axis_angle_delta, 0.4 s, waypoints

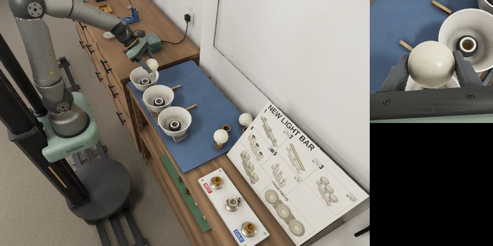R 465 12 188, 43 -49 -76, -75 -66 0, 58. Base. Camera 147 -887 953, 30 55 -78, 88 -47 1

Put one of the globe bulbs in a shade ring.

position: -2.6 5.3 -3.5; rotation: 0.05 0.20 0.98 1.0; gripper: 5.3
base: 0.0 0.0 0.0
